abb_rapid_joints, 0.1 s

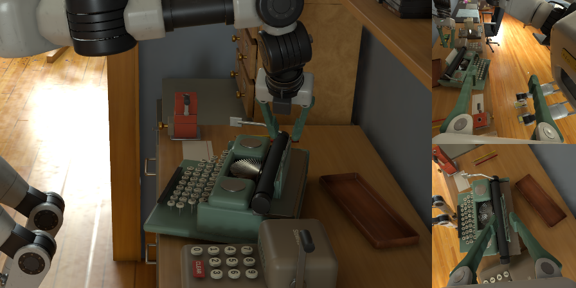R joints 135 49 -94 56 -82 35 -151, 707 -424 215, 16 54 -83, 96 -28 0, 27. L joints 115 31 -42 121 -69 27 -93, 423 -13 408, -22 -84 -50, -96 28 -5, 124. Torso joints 329. Camera 462 -1666 750, 8 91 -41, 100 -7 3
T_ROB_R: MoveAbsJ [135.3,48.7,-94.3,56.1,-81.5,34.5,-151.4], vmax, fine, tool0;
T_ROB_R: g_MoveTo 26.5;
T_ROB_L: MoveAbsJ [115.5,30.8,-42.5,120.6,-68.9,26.7,-93.2], vmax, fine, tool0;
T_ROB_L: g_MoveTo 124.0;
Set_torso [328.7];

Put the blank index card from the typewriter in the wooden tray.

T_ROB_R: MoveAbsJ [135.2,49.1,-97.9,58.5,-76.8,36.0,-148.7], vmax, fine, tool0;
T_ROB_L: MoveAbsJ [115.4,30.8,-42.5,120.5,-68.9,26.7,-93.3], vmax, fine, tool0;
